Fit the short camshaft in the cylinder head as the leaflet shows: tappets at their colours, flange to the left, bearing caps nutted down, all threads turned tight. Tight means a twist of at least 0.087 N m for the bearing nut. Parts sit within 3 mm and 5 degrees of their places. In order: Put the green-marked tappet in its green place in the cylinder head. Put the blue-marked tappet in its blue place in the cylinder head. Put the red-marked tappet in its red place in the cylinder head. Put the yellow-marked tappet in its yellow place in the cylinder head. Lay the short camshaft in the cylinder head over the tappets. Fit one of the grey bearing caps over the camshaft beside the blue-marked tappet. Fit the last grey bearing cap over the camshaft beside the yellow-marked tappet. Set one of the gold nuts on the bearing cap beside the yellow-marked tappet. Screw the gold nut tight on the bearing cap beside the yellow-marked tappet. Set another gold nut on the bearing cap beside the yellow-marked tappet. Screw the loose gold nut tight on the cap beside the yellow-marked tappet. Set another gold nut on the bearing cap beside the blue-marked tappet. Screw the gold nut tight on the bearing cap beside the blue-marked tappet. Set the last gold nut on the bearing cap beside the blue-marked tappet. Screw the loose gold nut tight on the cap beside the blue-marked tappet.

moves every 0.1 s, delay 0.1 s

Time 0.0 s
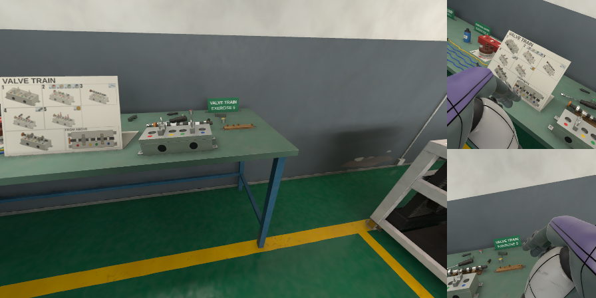C531 R578488295431563535519470593096t515488623i521606624m504606625r487607622e625538248 L431488278537567565587499451096t515512623i521394624m504394625r487393622e389497192 E491530

hold
B503500500
B509500500
B518500500
B529500500
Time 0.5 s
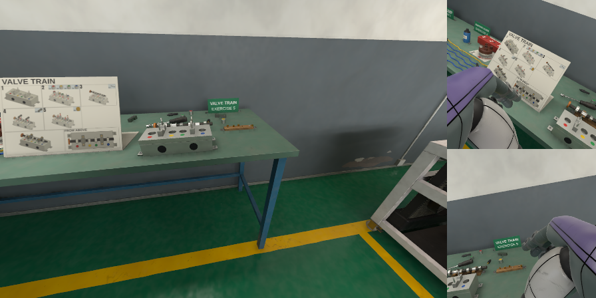C530 R578487295431563535519470593096t515488623i521606624m504606625r487607622e625538248 L431488278537566565587499451096t515512623i521394624m504394625r487393622e389497192 E491530

B538500500
B547500500
B554499500
B560499501
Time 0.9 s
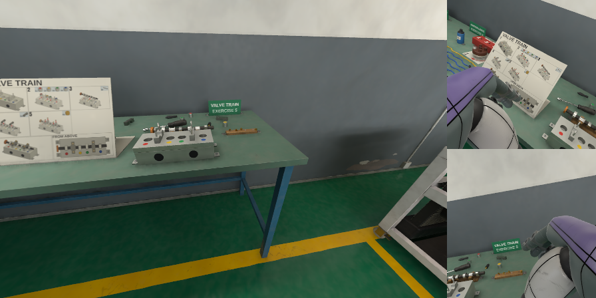C530 R578487295431563535520470593096t515488623i521606624m504606625r487607622e625538246 L431488278537566565587499451096t515512623i521394624m504394625r487393622e389497190 E491530

B565499501
B569500500
B573500500
B573500500
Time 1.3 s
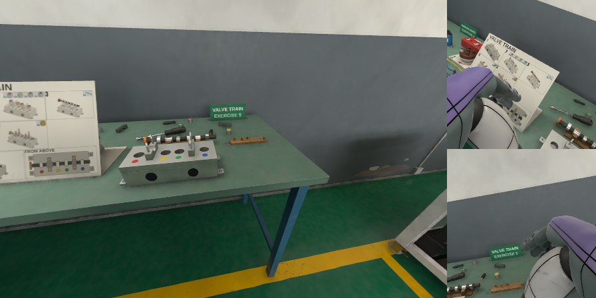C530 R578487295431563535519470593096t515488623i521606624m504606625r487607622e625538245 L431488278537566565587499451096t515512623i521394624m504394625r487393622e389497189 E490530

B573499501
B573499501
B571500501
B567500500
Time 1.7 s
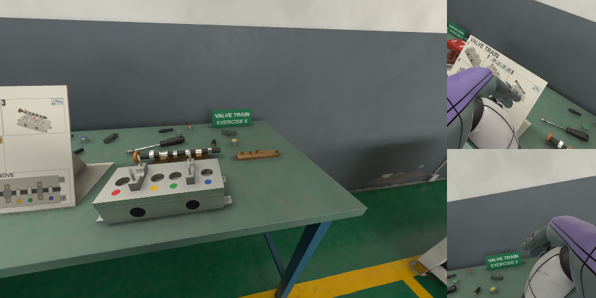C531 R578488295431563535519470593096t515488623i521606624m504606625r487607622e625538245 L431488278537567565587499451096t515512623i521394624m504394625r487393622e389497189 E491530

B561500500
B554499500
B548499500
B539500500
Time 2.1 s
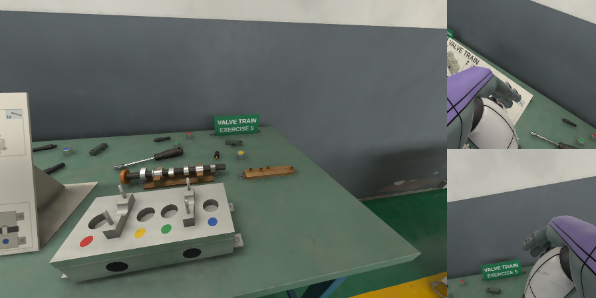C531 R578487295431563535519470593096t515488623i521606624m504606625r487607622e625538246 L431488278537567565587499451096t515512623i521394624m504394625r487393622e389497190 E491530

B530500500
B522500500
B512500500
hold
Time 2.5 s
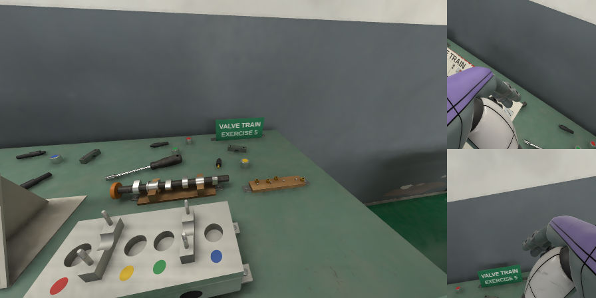C531 R578487295431563534519470594096t515488623i521606624m504606625r487607622e625538248 L431488279538567564587499451096t515512623i521394624m504394625r487393622e389497192 E491530

hold
hold
hold
hold
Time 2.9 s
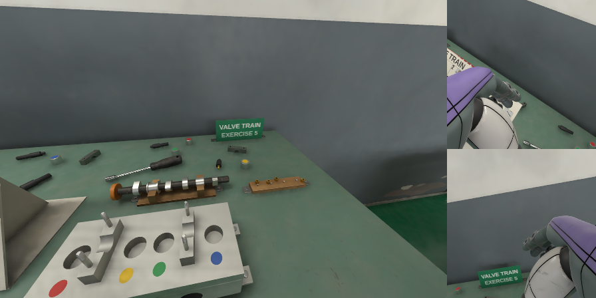C531 R578487295431563535519470593096t515488623i521606624m504606625r487607622e625538249 L431488278537567565587499451096t515512623i521394624m504394625r487393622e389497192 E491530

hold
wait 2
Li499500500m500507500r500502500
Li497500500m500533494r500520501
Li495500500m501555473r501552487
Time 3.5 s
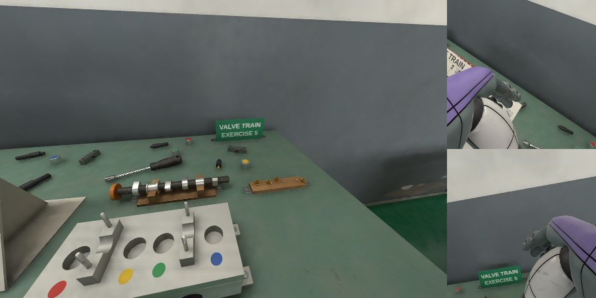C531 R578488295431563535519470593096t515488623i521606624m504606625r487607622e625538248 L431488278537567565587499451096t515512623i521394624m504395625r487394622e389497192 E491530

Li495500500m502551457r502562458
Lm502528461r502542447
Lm501509478r502515460
Lm501503491r501502486
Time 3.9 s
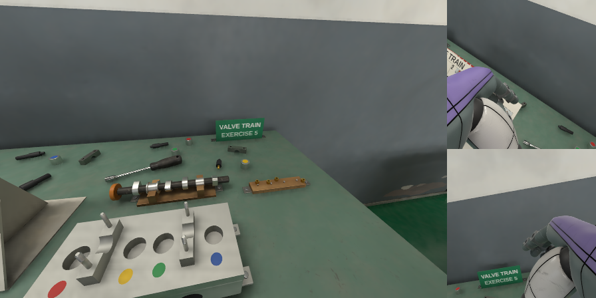C531 R578488295431563535519470593096t515488623i521606624m504606625r487607622e625538248 L431488278537567565587499451072t515512623i515395624m506455586r489459584e389497192 E491530

Lm500500494r500500495
hold
Lr500499497
R500496499e500496499 L500496499e503494495
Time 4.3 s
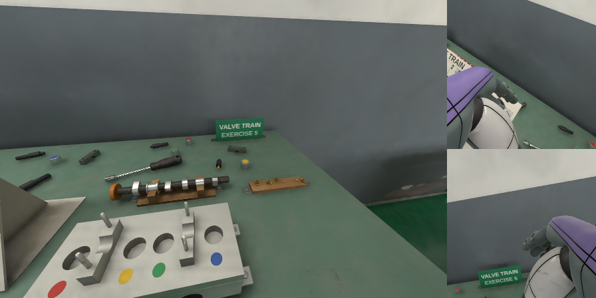C531 R578488295431563535519470593096t515488623i521606624m504606625r487607622e625538248 L431488278537567565587499451072t515512623i515395624m506456575r490460567e389497192 E491530

R500488498e501488496 L500488498e506484488
R501479498e501479494 L501479498501500500500e508475485
R501474499501500500500e502474492 L501473499e510470485
R500474500e502473491 L500474500e511470487
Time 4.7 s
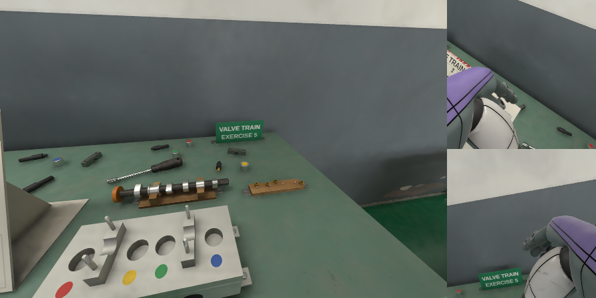C531 R578487295431563535519470593096t515488623i521606624m504606625r487607622e625536247 L431487279537566565587499451072t515512623i515395624m506456574r490460566e391495189 E491530

R499476501500500500500e502475492 L499476501e510471488
R499483502e500482498 L499484501e506475490
Re499491502 L499491502499500500500e504482493
R500500502 L500499502e502493497
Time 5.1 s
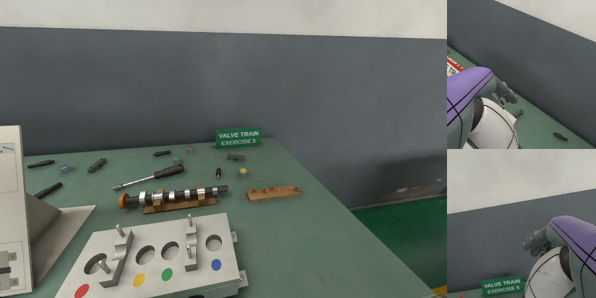C531 R577486298431563535519470593096t515488623i521606624m504606625r487607622e625536247 L431486281537566565587499451072t515512623i515395624m506456574r490460566e394493187 E491530

hold
hold
hold
hold
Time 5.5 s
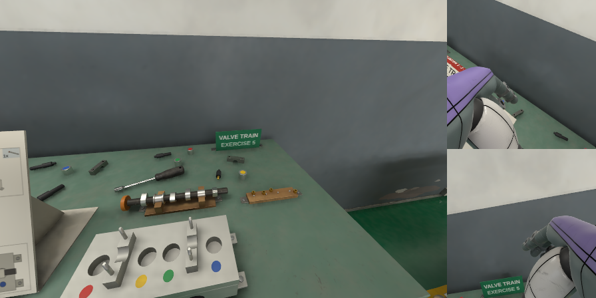C531 R577488298431563535519470593096t515488623i521606624m504606625r487607622e625537248 L431488282538567564587498451072t515512623i515395624m506456574r490460566e395493186 E491530

hold
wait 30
R500498500 L500498500
R500493499e500492498 L500493499501500500500e502493496
R500485498e500485498 L500486498e503485494
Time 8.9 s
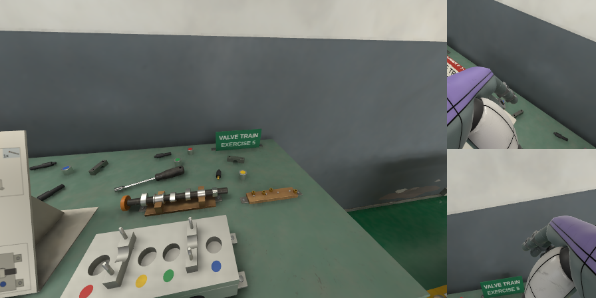C531 R577487298431563535519470593096t515488623i521606624m504606625r487607622e625537248 L431487282537567564587499451072t515512623i515395624m506456574r490460566e395492186 E491530

R500477498e501477496 L500478498e505477493
R500473499e502472492 L500473499e506473495
R500472500e502471491 L500472500e506472496
R501474500e501473493 L500474500e505474496
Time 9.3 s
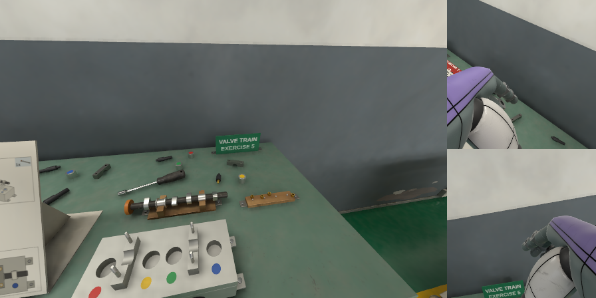C531 R577486299431563535519470593096t515488623i521606624m504606625r487607622e625535247 L430486283537566565587499451072t515512623i515395624m506456574r490460566e396491185 E491530

R501476500e501477495 L500477500e504476496
R500480500e501480497 L500479500e503478496
R500481500e500481498 L500481500e502478497
R500480500e501480497 L500480500e502477496
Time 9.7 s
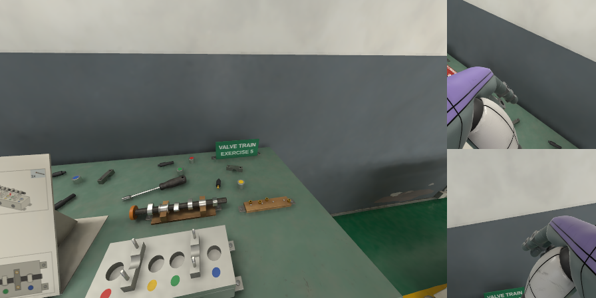C531 R577484301431563535519470593096t515488623i521606624m504606625r487607622e625533246 L430485285538566565587499451072t515512623i515395624m506456574r490460566e398490185 E491530

R500479501e501478496 L500479501e503476496
R499482502e500481498 L500482501e502476497
R500489502e499489503 L500489502e500480497
R500497502e499497504 L499498502
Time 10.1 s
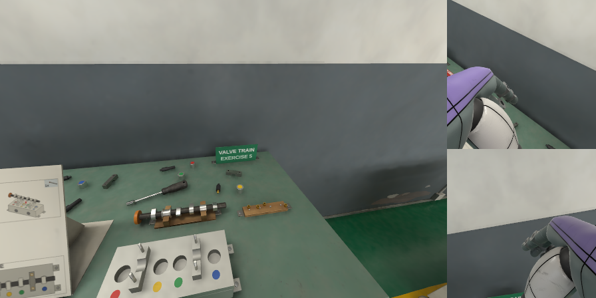C531 R576485303431563535519470593096t515488623i521606624m504606625r487607622e625534247 L430485287538566565587499451072t515512623i515395624m506456574r490460566e399489186 E491530

Re500500502
hold
R500499499500500500500 L501498499500500500500
hold
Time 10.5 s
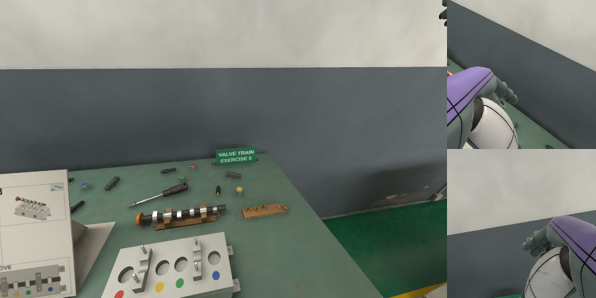C531 R576488305431563535519470593096t515488623i521606624m504606625r487607622e625536249 L429488289538566565587499451072t515512623i515395624m506456574r490460566e398490187 E491530

L500499500
E503504
E515520
E532540
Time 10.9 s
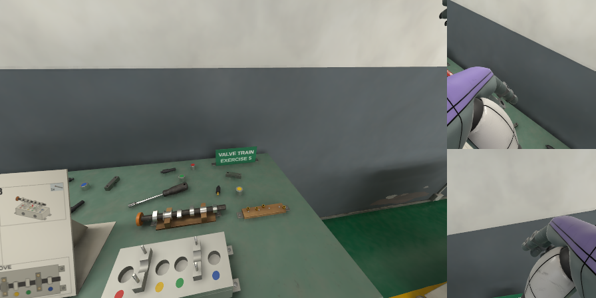C531 R576488305431563535519470593096t515488623i521606624m504606625r487607622e625536249 L430488289538566565587499451072t515512623i515395624m506456574r490460566e398489187 E491530

E541552
E534543
hold
hold
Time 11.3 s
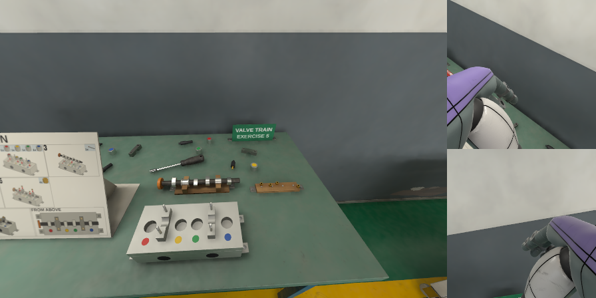C540 R586484295436563544532470590096t515488623i521606624m504606625r487607622e626532233 L438484299546566559580499439072t515512623i515395624m506456574r490460566e393486202 E498540

hold
hold
hold
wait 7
L497501500500499499500
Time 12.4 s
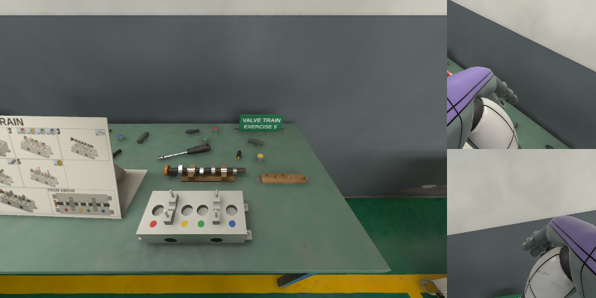C543 R588483293437563546534470589096t515488623i521606624m504606625r487607622e626532230 L440483301548566558578499437072t515512623i515395624m506456574r490460566e393485206 E500542

L490502500500498498500
L481504500500496496500
L473507501500494495500
L467510501501492493500e486522496
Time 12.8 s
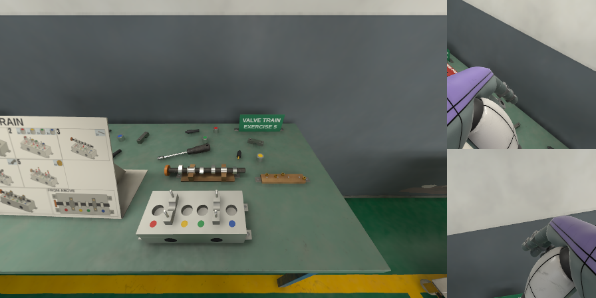C543 R588483293437563546534470589096t515488623i521606624m504606625r487607622e626532230 L435484301548564559580496440072t515512623i515395624m506456574r490460566e391487206 E500542

L464515502500492492500e484526497
L462520504499492490500e482531501
L463526506499492490500
L466532510498492489500
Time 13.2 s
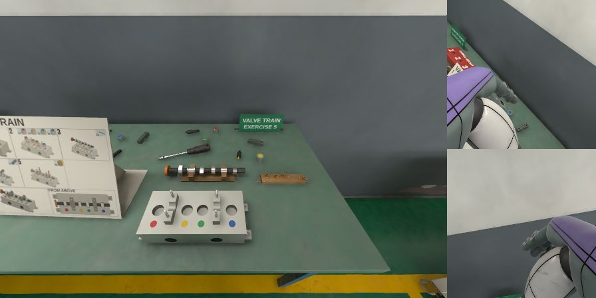C543 R588483293437563546534470589096t515488623i521606624m504606625r487607622e626532230 L420491303549558565585485449072t515512623i515395624m506456574r490460566e384499205 E500542

L473536513497494490500e483540517
L481539518496495491500e484540524
L492540522495497492500e487537531
L503539525495499494500e491532536
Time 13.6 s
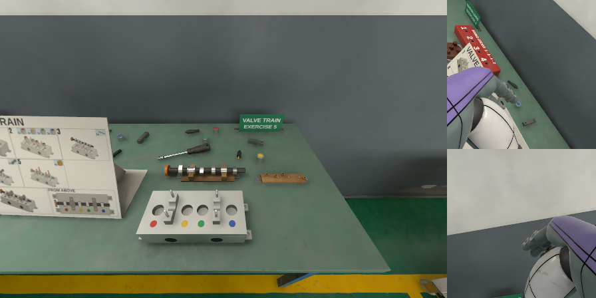C543 R588483293437563546534470589096t515488623i521606624m504606625r487607622e626532230 L411505309552554566585471456072t515512623i515395624m506456574r490460566e377516212 E500542

L514538528495501497500e493530545
L524532529495502500500e498525550
Re501500501 L532527529496503503500e502517553
L537521527497504505500
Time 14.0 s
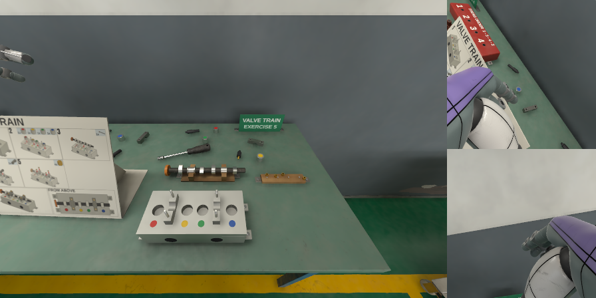C543 R588483293437563546534470589096t515488623i521606624m504606625r487607622e626532230 L417520320555556561583465457072t515512623i515395624m506456574r490460566e374528229 E500542

L540515524498505508500e511506554
L542511521499504510500
L539504516502503511500e513485538
L537503513502504511500e513476529
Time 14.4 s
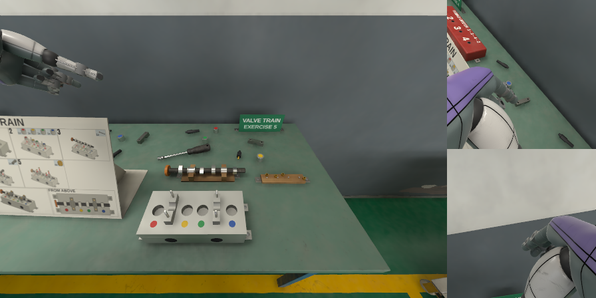C543 R588483293437563545534470589096t515488623i521606624m504606625r487607622e626532230 L434526329552564557584474453072t515512623i515395624m506456574r490460566e378531251 E500542

Re501501501 L532500510503503512500e513474523
L528499508503502511500e515481524
L522499506503501510500e514484520
L517497504503501508500e512486515
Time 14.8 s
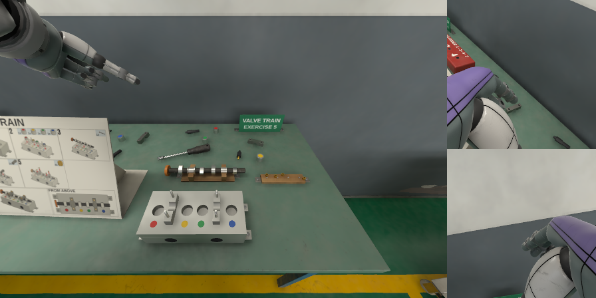C543 R588483293437563545534470589096t515488623i521606624m504606625r487607622e626532230 L446526333543569558585490449072t515512623i515395624m506456574r490460566e384522262 E500542

L513497503503501507500e510488511
L508499502502501504500e506493506
L504500501e502497502
hold
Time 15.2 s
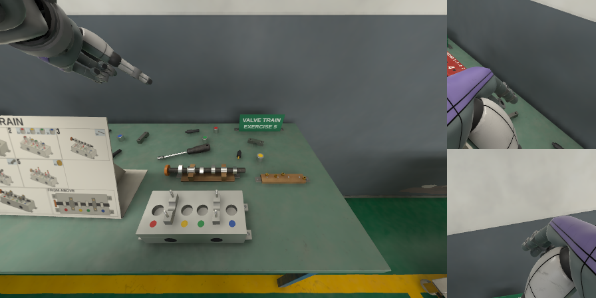C543 R588483293437563546534470589096t515488623i521606624m504606625r487607622e626531229 L450525334538571560585498448072t515512623i515395624m506456574r490460566e388517267 E500542

L500500500500500500500
R500500500
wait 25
L502505503t500498501i500508502
L504513508500499501500t500493502i500513502
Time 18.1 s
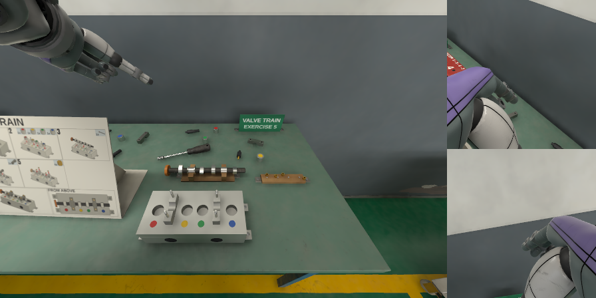C543 R588483293437563546534470589096t515488623i521606624m504606625r487607622e626531229 L451525334538570560585498448072t515512623i515395624m506456574r490460566e388517267 E500542

L508525516t500488501i500516501
L512535523499498501500t500487501i500512500
L515543528499496501500i500510500
L516548531499495501500i500505500e520515526
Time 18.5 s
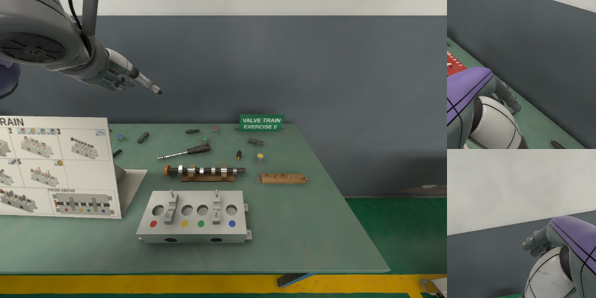C543 R588483293437563546534470589096t515488623i521606624m504606625r487607622e626531229 L454534340536571560586499449053t515501625i515412625m506456574r490460566e391520272 E500542

L517551533498495501500t500496499i500505500e522515526
L517551533498495501500t500492499i500503500
L517551533498495501500t500491500i500503500
L517551533499495502500t500493500i500510499m500500499r500500499
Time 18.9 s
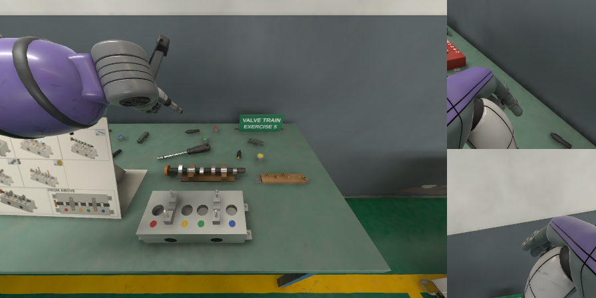C543 R588483293437563546535470589096t515488623i521606624m504606625r487607622e626531229 L460554353531573560589499455042t515494625i515418626m506456574r490460566e401527283 E500542

L517550534499495502500t499500500i500501500m500501500r500501500e533521523
L518551534499495501500t500498500i500502500e534520521
L516548532499496501500t500499500i500495501m500500501r500500501e533521517
L515546530499496501500i500497500e533523514
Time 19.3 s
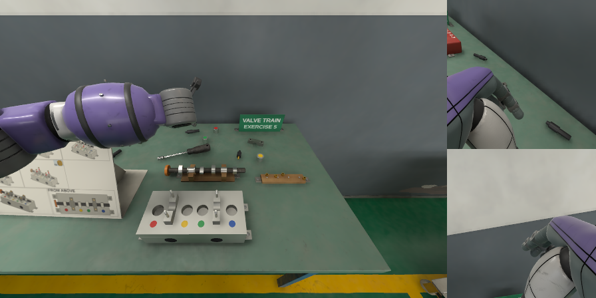C543 R588483293437563546535470589096t515488623i521606624m504606625r487607622e626531229 L467575367525575561592500462034t515488625i515422625m506457574r490460566e414536292 E500542

L512536525499497500500i500498500e528517510
L510530520
L508524516500499500500
L507521514
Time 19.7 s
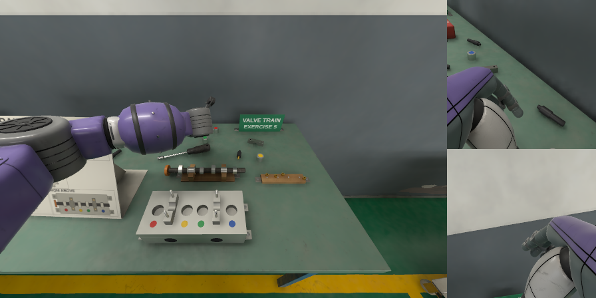C543 R588483293437563546535470589096t515488623i521606624m504606625r487607622e626531229 L473592377522577560594500465034t515487625i515420626m506456575r490460566e426544297 E500542

L505518512
L504513509
L502508505
hold
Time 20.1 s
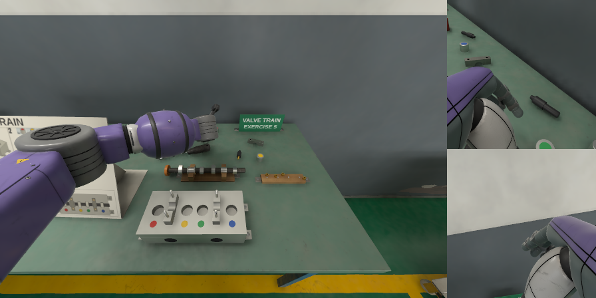C543 R588483293437563546535470589096t515488623i521606624m504606625r487607622e626531229 L475599382522577560594500466034t515487625i515420626m506456575r490460566e432548298 E500542

L500500500
hold
L500500500
L501504503
L503509506
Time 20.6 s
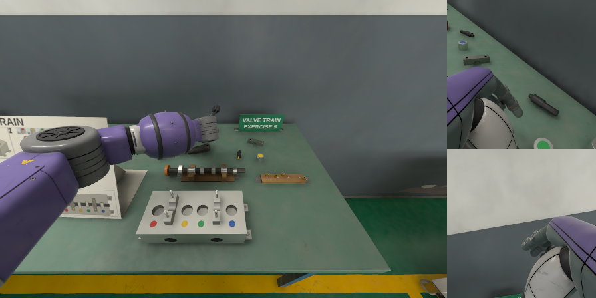C543 R588483293437563546534470589096t515488623i521606624m504606625r487607622e626531229 L475600383522577561594500466034t515487625i515420626m506456575r490460566e433549298 E500542

L504515510
L505518513
L505519513e519507502
L504517511
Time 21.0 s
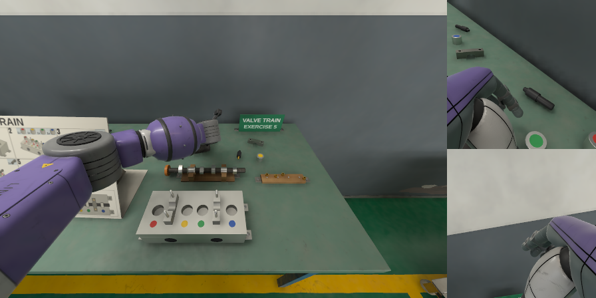C543 R588483293437563546534470589096t515488623i521606624m504606625r487607622e626531229 L477606387522577560594500466034t515487625i515420626m506456575r490460566e438552298 E500542

L503514508
L502511506
L501506504
hold
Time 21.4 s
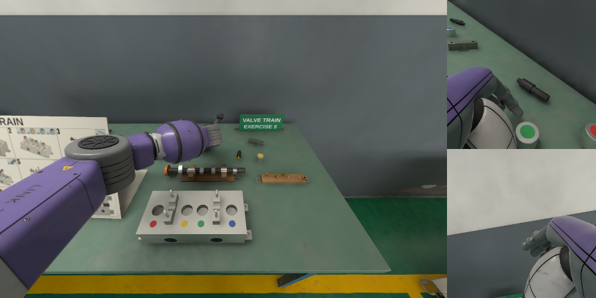C543 R588483293437563546534470589096t515488623i521606624m504606625r487607622e626531229 L478611390522577560594500465034t515487625i515420626m506456575r490460566e444554299 E500542

L500500500
hold
Lt500497500i500503500
Lt500495500i500505500
Lt500495500i500505500
Lt500495500i500505500
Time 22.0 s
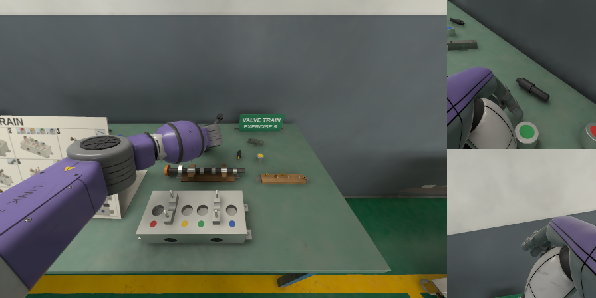C543 R588483293437563546534470589096t515488623i521606624m504606625r487607622e626531229 L478612391522577560594500466029t515484625i515423626m506456575r490460566e444555299 E500542

Lt500496500i500506500
Lt500495500i500506500
Lt500495500i500506500
Lt500495500i500506500
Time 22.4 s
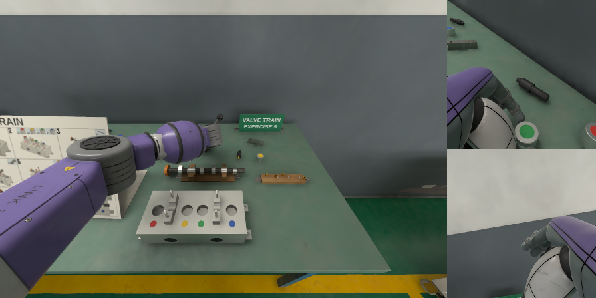C543 R588483293437563546534470589096t515488623i521606624m504606625r487607622e626531229 L478612391522577560594500466021t515479625i515430626m506456575r490460566e444555299 E500542

Lt500495500i500506500
Lt500495500i500506500
Lt500496499i500504499
Lt501490497i501510497m500500498r500500498
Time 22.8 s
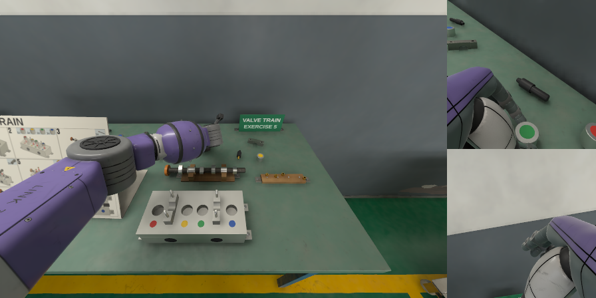C543 R588483293437563546534470589096t515488623i521606624m504606625r487607622e626531229 L478611391522577561594500466015t515475625i515434626m506456575r490460566e444555299 E500542

Lt501484495i502516494m500500497r500500497
Lt501482495i502517494m500500497r500500497
Lt502481495i503517495m500500497r500500497
Lm500500497r500500497
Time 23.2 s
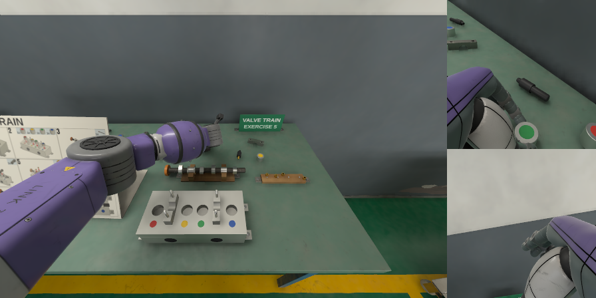C543 R588483293437563546534470589096t515488623i521606624m504606625r487607622e626531229 L478612391522577560594500466014t515474624i515436625m506456572r490460564e444555299 E500542

Lt502481495m500500497r500500497
Lm500500497r500500497
hold
L500499500t502482495i502518494m500500497r500499497
L500493500
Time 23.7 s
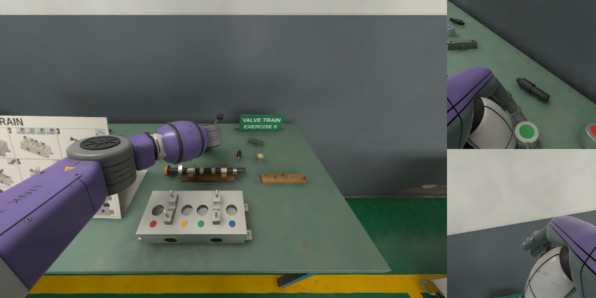C543 R588483293437563546534470589096t515488623i521606624m504606625r487607622e626531229 L478612391522577560594500466014t515474624i516435626m506456568r490460559e444555299 E500542

L500485499m500500497r500499498
L500476493500503500500
L501471485499507499500m500499498r500499499
L501468472498515499500e453477494
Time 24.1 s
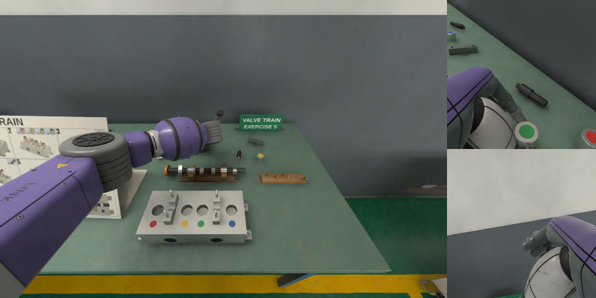C543 R588483293437563546534470589096t515488623i521606624m504606625r487607622e626531229 L478606389523577560593500464014t515474624i516435626m506456565r490458557e441552299 E500542

L501467460498524499500e439475486
L500471453498530499500e435477479
L501479455497531499500e443483475
L502484456497533499500e449485472
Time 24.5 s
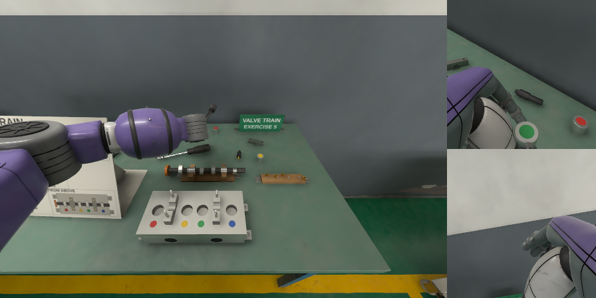C543 R588483293437563546534470589096t515488623i521606624m504606625r487607622e626531230 L479594375539577550580498439014t515474624i516435626m506455563r490458556e420544294 E500542

L503488459497533499500e457487472
L502492460497533499500e464488473
L502495461496533500500e470488475
L503497461496533500500e476485478
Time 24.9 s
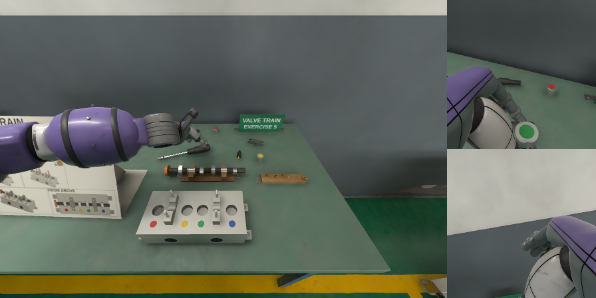C543 R588483293437563545534470589096t515488623i521606624m504606625r487607622e626532230 L481589357557578525545495411014t515474624i516435626m506455563r490458556e402538283 E500542

L504499461497532500500e481485481
L504500461497533500500e485484484
L504500461497532501500e491485489
L504500459498532501500
